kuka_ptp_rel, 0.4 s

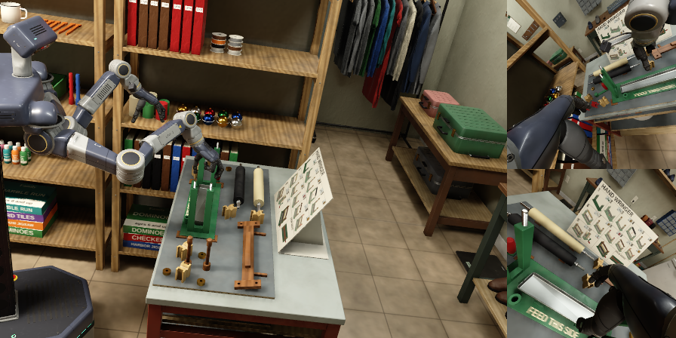R joints 29 82 -69 65 46 -87 54, 660 -232 175, -7 2 -100, 91 -42 -7, 67, tips 15 6 124, 24 88 125, 6 88 125, -10 40 66, -22 39 60. L joints -69 83 47 96 -72 -98 -16, 484 15 301, 0 0 -100, -100 0 0, 96, tips 15 12 123, 21 -106 124, 4 -106 125, -13 -107 122, -28 -104 102. Torso joints 533. Base. Camera 11 -1828 1114, 42 78 -46, 90 -40 14

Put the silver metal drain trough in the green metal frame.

R: PTP_REL {A1 0.76, A2 -7.08, A3 -4.91, A4 -0.30, A5 -4.40, A6 7.12, A7 2.87}
L: PTP_REL {A1 0.08, A2 0.12, A3 -0.03, A4 -0.05, A5 -0.04, A6 -0.06, A7 -0.07}
